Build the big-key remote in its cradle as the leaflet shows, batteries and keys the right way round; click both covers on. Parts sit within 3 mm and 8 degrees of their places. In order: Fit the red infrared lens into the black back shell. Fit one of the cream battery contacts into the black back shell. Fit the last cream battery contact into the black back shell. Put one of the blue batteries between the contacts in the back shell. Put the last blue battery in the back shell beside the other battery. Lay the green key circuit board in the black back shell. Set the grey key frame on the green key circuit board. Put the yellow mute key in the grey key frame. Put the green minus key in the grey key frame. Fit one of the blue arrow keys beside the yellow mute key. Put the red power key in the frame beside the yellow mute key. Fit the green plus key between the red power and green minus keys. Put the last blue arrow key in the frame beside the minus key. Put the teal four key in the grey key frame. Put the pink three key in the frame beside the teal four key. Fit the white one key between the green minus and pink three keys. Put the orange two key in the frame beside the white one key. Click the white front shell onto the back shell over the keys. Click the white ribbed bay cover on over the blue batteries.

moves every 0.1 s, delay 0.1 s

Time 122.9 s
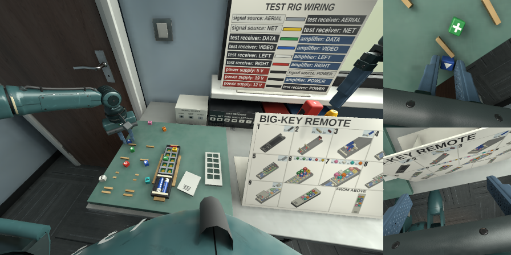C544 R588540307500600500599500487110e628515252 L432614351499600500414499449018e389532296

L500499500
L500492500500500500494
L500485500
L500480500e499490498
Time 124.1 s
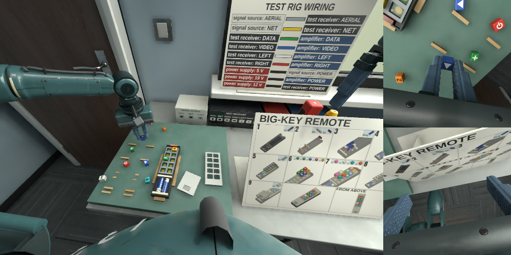C544 R588540308500600500599500487110e628515252 L459599340499600500402499482017e400523304

L555511477500520499500e535502522
L544513482500516499500e532504518
L530513488500511500500
L514509495500506499500
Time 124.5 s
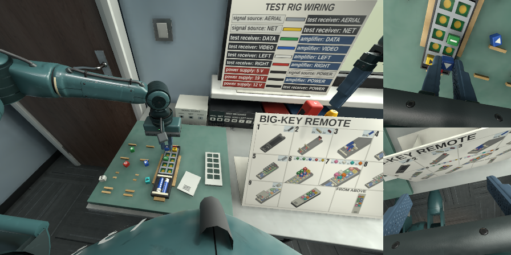C544 R588540307500600500599500487110e628515252 L479603332499600499400499507017e411524310

L504505499
L500502500
hold
hold
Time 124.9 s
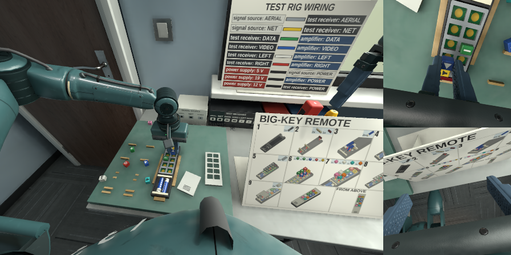C544 R588540308500600500599500487110e628515252 L482605330500600499401500512017e414526312

L500501501500500501500
L500503502501500501500
L500504502501500501500
L499504501
L499504501
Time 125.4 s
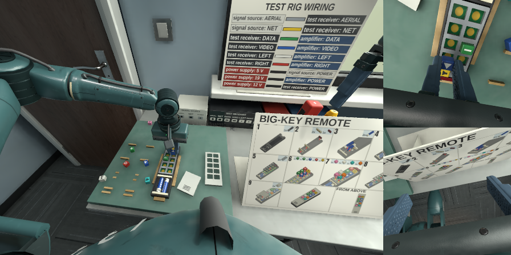C544 R588540308500600500599500487110e628515252 L482607331498600500401498512017e415526312

L500505500
L501505500
L500504500
L500504500
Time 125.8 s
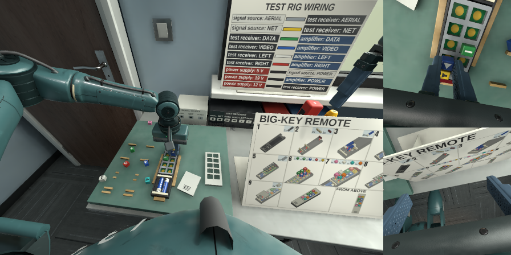C544 R588540307500600500599500487110e628515252 L482609331498600500401498512017e416527313

L500505500
L500505500
L500502500
hold
